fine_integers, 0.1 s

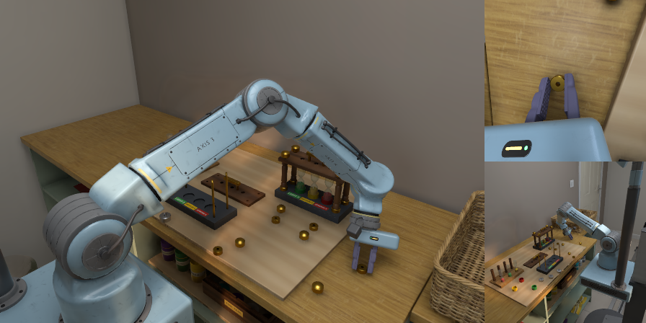R 524 -294 17, -47 -17 -87, -34 94 0, 23. Base. Camera -135 -514 614, 67 59 -45, 65 -76 -1
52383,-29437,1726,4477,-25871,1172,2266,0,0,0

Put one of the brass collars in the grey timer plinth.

52361,-29314,3055,4365,-25888,1145,0,-1,-22,0
